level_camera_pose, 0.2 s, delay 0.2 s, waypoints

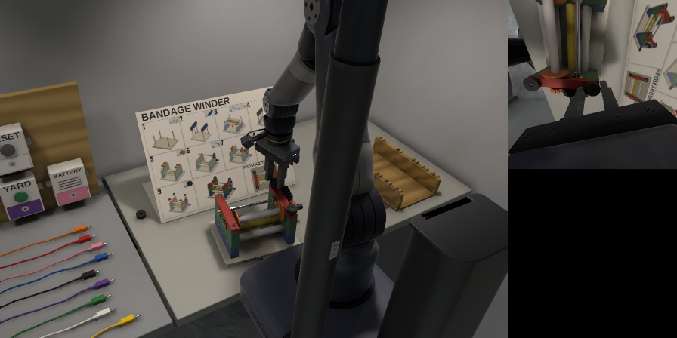R 80 715 940, 0 100 0, -67 0 74, 31. Base. Camera 851, 2 59 81, 100 -4 0
R520679485500600500433500574031 B500500500

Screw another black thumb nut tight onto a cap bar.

R520679485500600500405500531031
